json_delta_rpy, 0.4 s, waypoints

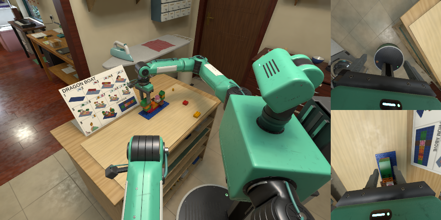R 547 -439 137, -2 0 -100, 84 -55 -1, 44. L 412 176 253, 0 0 -100, 10 -99 0, 110. Base. Camera 354 414 792, 6 -76 -65, -99 -10 3

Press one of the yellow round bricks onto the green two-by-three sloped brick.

{"right": {"position": {"x": -8.2, "y": -26.5, "z": 50.1}, "rotation": {"roll": -0.3, "pitch": -0.2, "yaw": -0.1}, "grip": 0.31}, "left": {"position": {"x": -0.4, "y": 0.4, "z": -0.3}, "rotation": {"roll": -0.2, "pitch": 0.1, "yaw": -0.4}}, "base": {"forward": 0.1, "left": 0.2, "turn_left": 0.1}}
